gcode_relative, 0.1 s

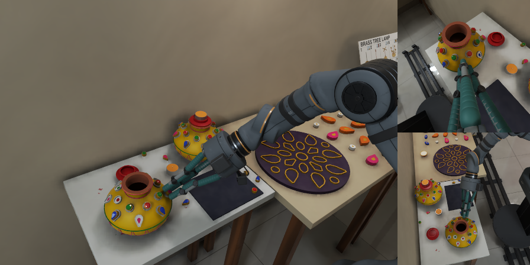R 519 79 856, 32 68 -66, 92 -6 38, 14. Base. Camera 69 353 1426, 64 -49 -59, -56 -82 7

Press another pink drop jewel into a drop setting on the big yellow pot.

G91 G1 X0.0 Y0.2 Z-1.1 A0.0 B0.0 C0.0 S0.0
